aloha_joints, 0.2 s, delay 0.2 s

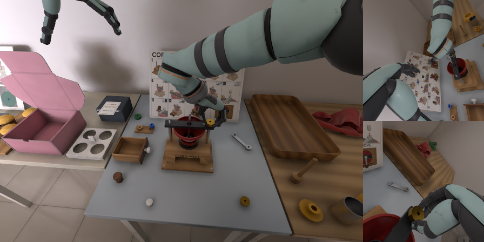R joints 136 25 -123 79 -96 113 -68, 521 -82 174, -1 -1 -100, 0 -100 1, 16, tips 12 24 104, 18 57 106, 4 50 104. L joints 106 69 -46 82 149 -112 24, 515 199 411, 1 0 -100, -50 87 0, 81, tips 13 25 95, 18 -104 95, 3 -104 96. Torso joints 196. Base. Camera 178 3 501, 73 1 -68, 1 -100 0
[1.852, 1.208, -0.805, 1.429, 2.607, -1.952, 0.428, 1.00, 0.013, 0.025, 0.095, 0.018, -0.104, 0.095, 0.003, -0.104, 0.096, 2.368, 0.434, -2.151, 1.379, -1.674, 1.966, -1.183, 0.20, 0.012, 0.024, 0.104, 0.018, 0.057, 0.106, 0.004, 0.050, 0.104, 0.196, 0.000, 0.000, 0.000]

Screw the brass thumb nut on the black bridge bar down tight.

[1.853, 1.207, -0.805, 1.426, 2.606, -1.952, 0.427, 1.00, 0.012, 0.025, 0.095, 0.018, -0.104, 0.095, 0.003, -0.104, 0.096, 2.399, 0.507, -2.125, 1.538, -1.768, 1.784, -1.263, 0.26, 0.012, 0.022, 0.104, 0.016, 0.060, 0.106, 0.004, 0.053, 0.105, 0.196, 0.000, 0.000, 0.000]
